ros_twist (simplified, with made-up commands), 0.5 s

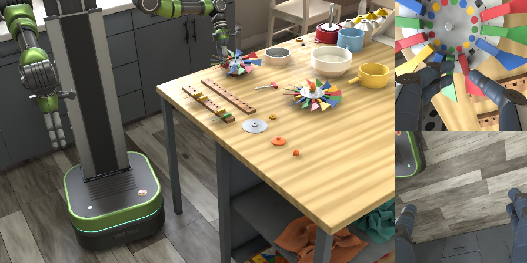R 659 -171 1046, 0 0 -100, 100 0 0, 126, tips 0 -75 146, 12 74 147, -12 74 147. L 123 615 883, 3 3 -100, 98 -19 2, 20, tips 0 19 145, 12 -18 147, -12 -18 146. Base. Camera 1911 -129 1810, -78 26 -56, 35 93 -6

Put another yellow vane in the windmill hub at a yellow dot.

right_twist: {linear: {x: 0.000, y: 0.000, z: 0.000}, angular: {x: 0.00, y: 0.00, z: 0.00}}
right_gripper: {position: 0.126}
right_thumb: {thumb_x: 0.000, thumb_y: 0.000, thumb_z: 0.000}
right_index: {index_x: 0.000, index_y: 0.000, index_z: 0.000}
right_middle: {middle_x: 0.000, middle_y: 0.000, middle_z: 0.000}
left_twist: {linear: {x: 0.054, y: -0.052, z: 0.020}, angular: {x: -0.01, y: 0.02, z: 0.12}}
left_gripper: {position: 0.020}
left_thumb: {thumb_x: 0.000, thumb_y: 0.000, thumb_z: 0.000}
left_index: {index_x: 0.000, index_y: 0.000, index_z: 0.000}
left_middle: {middle_x: 0.000, middle_y: 0.000, middle_z: 0.000}
cmd_vel: {linear: {x: 0.000, y: 0.000}, angular: {z: 0.000}}
